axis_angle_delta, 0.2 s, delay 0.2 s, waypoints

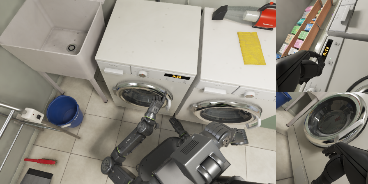R 265 -221 280, 42 -19 -89, 90 -6 43, 81, tips 13 -10 103, 18 89 104, 3 90 105, -10 89 102, -23 86 87. L 413 -148 690, 69 -63 -36, 14 60 -79, 0, tips 27 -66 79, 24 -93 102, 4 -34 53, -8 -32 49, -18 -31 46. Camera 170 156 1579, 35 -23 -91, -61 -79 -3

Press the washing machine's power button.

done
